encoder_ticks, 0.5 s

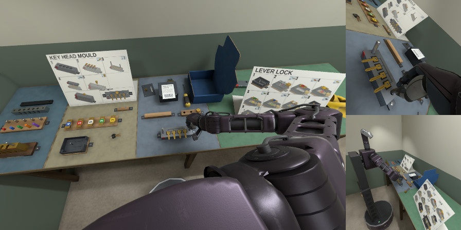R joints 23 70 -68 126 10 -50 69, 366 -222 82, 1 0 -100, 98 18 1, 3, tips 13 30 104, 21 44 105, 5 48 106, -9 36 47, -18 35 43. Torso joints 793. Base. Head -21 58. Camera 114 -28 678, 50 -19 -85, -36 -93 0
2310,2848,1276,3482,2156,1484,2833,3,13,30,104,21,44,105,5,48,106,-9,36,47,-18,35,43,793,0,0,2048,1805,2706

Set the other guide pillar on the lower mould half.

2299,2840,1276,3467,2137,1495,2841,0,14,39,102,19,41,104,5,42,103,-9,36,47,-18,35,42,794,0,0,2048,1806,2705
